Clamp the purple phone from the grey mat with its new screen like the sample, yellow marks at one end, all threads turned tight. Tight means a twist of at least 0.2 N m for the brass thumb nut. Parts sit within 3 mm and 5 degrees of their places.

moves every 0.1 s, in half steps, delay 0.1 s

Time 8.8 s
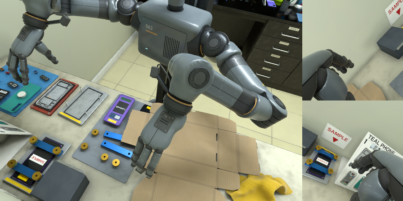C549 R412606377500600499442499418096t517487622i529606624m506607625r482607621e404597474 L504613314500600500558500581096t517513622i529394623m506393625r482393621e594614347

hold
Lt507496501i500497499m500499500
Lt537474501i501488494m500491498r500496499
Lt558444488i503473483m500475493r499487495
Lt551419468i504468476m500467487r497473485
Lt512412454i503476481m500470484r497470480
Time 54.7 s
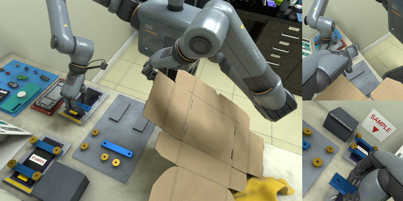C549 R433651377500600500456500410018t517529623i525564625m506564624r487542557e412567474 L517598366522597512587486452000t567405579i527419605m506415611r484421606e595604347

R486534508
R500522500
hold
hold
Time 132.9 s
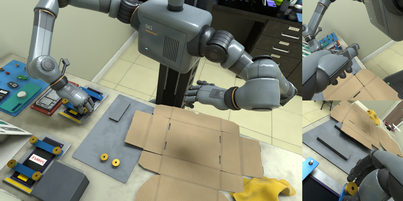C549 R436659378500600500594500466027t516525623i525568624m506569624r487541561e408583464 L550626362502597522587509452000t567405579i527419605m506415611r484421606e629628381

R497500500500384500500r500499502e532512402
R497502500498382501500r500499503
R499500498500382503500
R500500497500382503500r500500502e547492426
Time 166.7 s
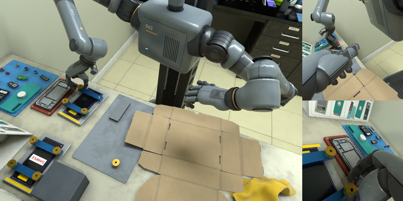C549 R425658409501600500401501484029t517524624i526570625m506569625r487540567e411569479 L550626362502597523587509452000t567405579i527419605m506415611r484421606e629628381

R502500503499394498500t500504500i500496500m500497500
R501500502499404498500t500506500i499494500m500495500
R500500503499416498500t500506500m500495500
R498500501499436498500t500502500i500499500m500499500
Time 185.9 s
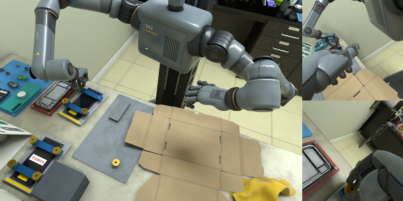C549 R424659409500600499521501598018t516529623i525563624m506564624r487542557e408581461 L550626362502597522587509452000t567405579i527419605m506415611r484421606e629628381

R498502504502616499500
R498502504502614499500e494502566
R498500504500614500500
R500500503500616500500
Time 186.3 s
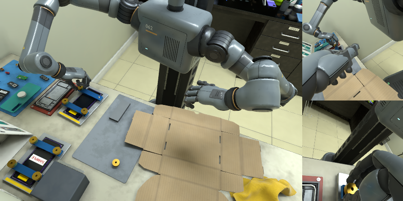C549 R424659410499600500587501549018t516529623i525563624m506564624r487542557e406583473 L550626362502597522587509452000t567405579i527419605m506415611r484421606e629628381

R500500503502616499500
R500500503502616499500
R501500502500616500500t503517495m500491496r500501499
R501500502500616500500t502508498i500497499m500496498
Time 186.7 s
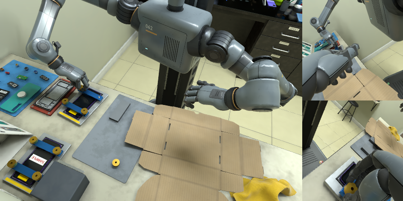C549 R424659410499600500590501456018t516529623i525564624m506564624r486542557e410583498 L550626362502597523587509452000t567405579i527419605m506415611r484421606e629628381

R501500502500614500500t499500500i500501500m500500501r500499500
R500500500499584498500t500499500m500501500r500499501
R500500500499540498500t500498500i500501500m500501500
Rt500498500i500502500m500501499
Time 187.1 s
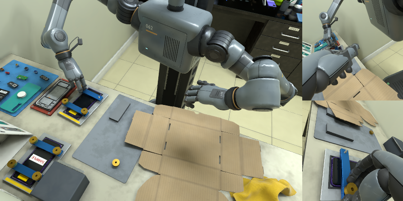C549 R425659410500600500549500413022t516528623i525565624m506567625r487542557e416582511 L550626362502597522587509452000t567405579i527419605m506415611r484421606e629628381

Rt500497500i500503500m500502500
Rm500502500
R500490500i500503500m500502500r500500501
R500474500t501500500i500501500m500501500r500499505
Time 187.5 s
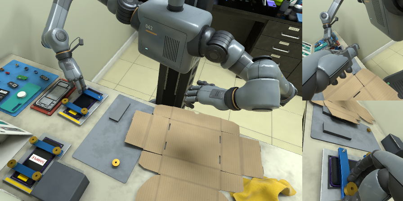C549 R425659410500600500549500413026t516525623i525568625m506568625r487542557e416582511 L550626362503597522587509452000t567405579i527419605m506415611r484421606e629628381

R507456490500486500500t501494500i501506500m500506500r500498506
R516442474500464500500t501493500i501507500m500507500r500499506
R524452455500440500500r500500505e468488426
R532476439500420500500r500500503
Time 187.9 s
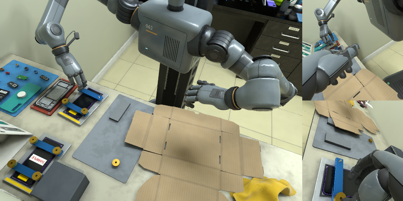C549 R427649406500600500564500423038t517520623i526574625m506574625r487540564e415581509 L550626362502597522587509452000t567405579i527419605m506415611r484421606e629628381

R536494431499408498500t500498501r500500502
R540502429500406497500
R541500430500406500500
R542500432498404501500e510510344
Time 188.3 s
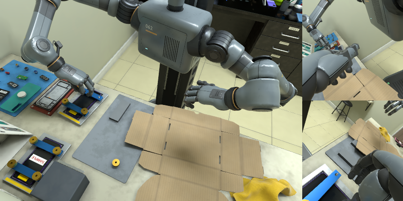C549 R435647391500600500598500482042t517517624i526576625m506576625r487540566e407581480 L550626362503597522587509452000t567405579i527419605m506415611r484421606e629628381

R542500432500404500500e529510347
R541500430500406500500e546514353
R541502430500406500500e563514360
R542502432497406500500
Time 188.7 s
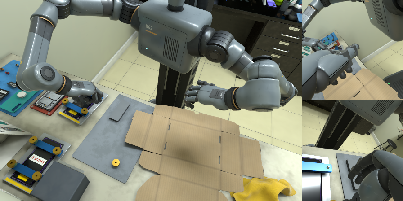C549 R444647376500600500586499552042t517517624i526576625m506576625r487540567e412584447 L550626362503597522587509452000t567405579i527419605m506415611r484421606e629628381

R540500433497404500500
R542500435498406501500
R542502435498406501500
R542502435498404501500e616490428
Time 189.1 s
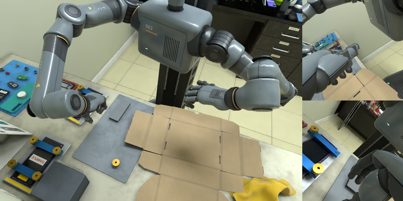C549 R454648359501600501521499598042t517517624i526576625m506576625r487540567e437587417 L550626362503597522587509452000t567405579i527419605m506415611r484421606e629628381

R539500434497404502500e613486442
R539498434497404502500e603494457
R538500433498404501500e592498473
R535502432497404500500
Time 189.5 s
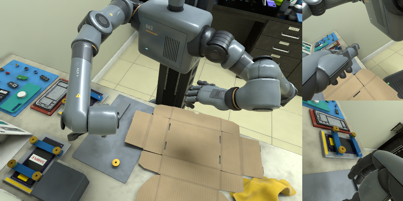C549 R463647345501600501451499587042t517517624i526576625m506576625r487540567e460586406 L550626362503597522587509452000t567405579i527419605m506415611r484421606e629628381

R536502431496404501500
R535502430496404501500
R532512429497412500500
R528526433497422500500e516518495
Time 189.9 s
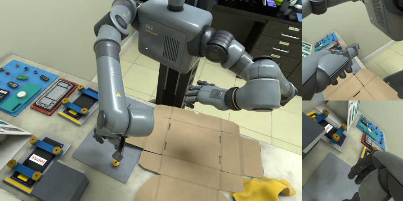C549 R471648330500600501406500535042t517517624i526576625m506576625r487540567e471585405 L550626362502597522587509452000t567405579i527419605m506415611r484421606e629628381

R519536449496444501500e500526497
R507538472496472501500e495526496
R500528490e493522498
R498512497497498500500e494508499
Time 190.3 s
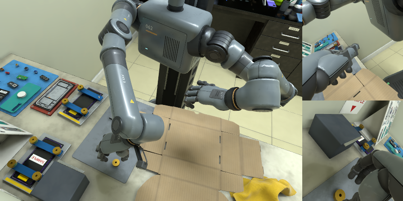C549 R474655323500600501400499509042t517517624i526576625m506576625r487540567e472590404 L550626362502597522587509452000t567405579i527419605m506415611r484421606e629628381

hold
hold
R500502500
R500510500
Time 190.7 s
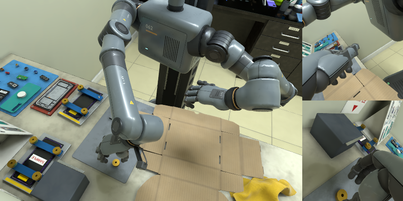C549 R474656323500600500400500509042t517517624i526576625m506576625r487540567e472591404 L550626362502597522587509452000t567405579i527419605m506415611r484421606e629628381

R500520500t500504500i500498500m500497500
R501532502t500506500i500495500m500495500e494528499
R500540503
R498536501t500506499i500498500
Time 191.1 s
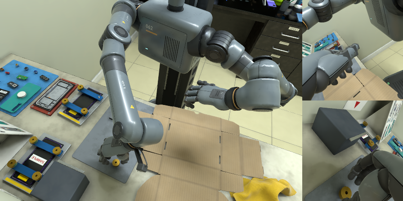C549 R474663323500600500400500509033t517522624i526572625m506572625r487540567e471596403 L550626362502597522587509452000t567405579i527419605m506415611r484421606e629628381

R500524500t500501500i500499500
R501512502
hold
hold
